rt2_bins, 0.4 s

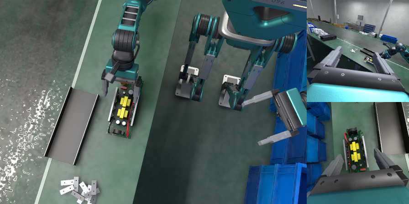R 383 -392 850, 58 1 -82, 3 -100 0, 94. L 424 -5 1072, 53 -85 -7, -85 -53 -3, 94. Camera 605 -235 1803, -23 -4 -97, -23 97 1

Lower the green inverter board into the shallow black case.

0 129 131 125 128 128 128 0 128 128 128 128 128 128 0
